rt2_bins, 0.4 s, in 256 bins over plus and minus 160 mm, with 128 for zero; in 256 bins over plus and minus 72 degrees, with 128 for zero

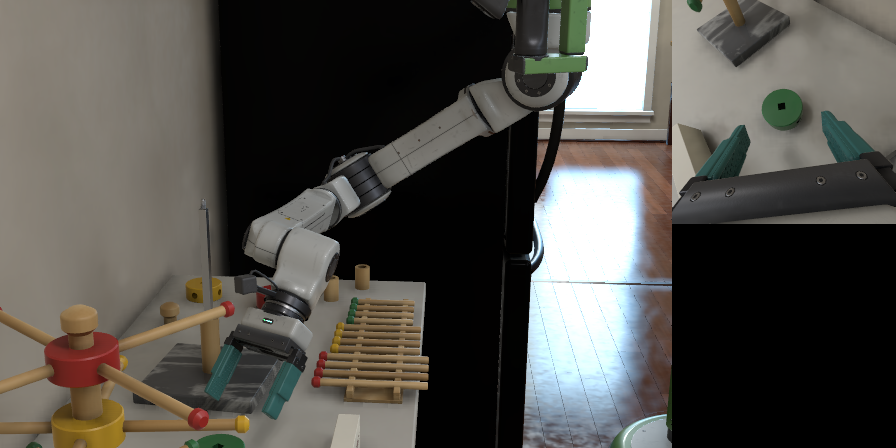R 868 246 77, 53 47 -71, 65 -76 -1, 94. Base. Camera 1017 1441 671, -22 -93 -28, -97 23 -1

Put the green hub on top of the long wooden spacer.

0 135 138 119 128 128 127 1 128 128 128
